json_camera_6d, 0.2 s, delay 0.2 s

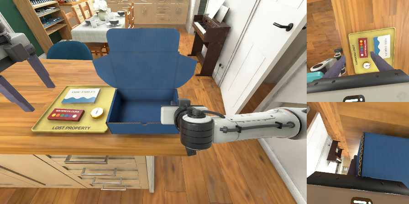R 88 10 512, 0 -19 98, -100 0 0, 9. L -365 -22 409, 0 71 71, 0 -71 71, 100. Base. Head 0 45. Camera 427, 0 -71 -71
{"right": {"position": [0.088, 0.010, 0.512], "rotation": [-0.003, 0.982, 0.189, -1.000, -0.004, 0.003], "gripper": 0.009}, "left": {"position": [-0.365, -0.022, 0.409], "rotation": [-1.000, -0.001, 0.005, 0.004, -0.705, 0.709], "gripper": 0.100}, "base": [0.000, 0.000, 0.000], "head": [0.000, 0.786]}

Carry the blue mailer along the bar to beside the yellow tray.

{"right": {"position": [0.113, 0.031, 0.535], "rotation": [-0.009, 0.982, 0.189, -1.000, -0.009, -0.002], "gripper": 0.000}, "left": {"position": [-0.357, -0.045, 0.474], "rotation": [-1.000, 0.005, -0.001, -0.004, -0.704, 0.710], "gripper": 0.114}, "base": [0.000, 0.000, 0.000], "head": [-0.001, 0.785]}
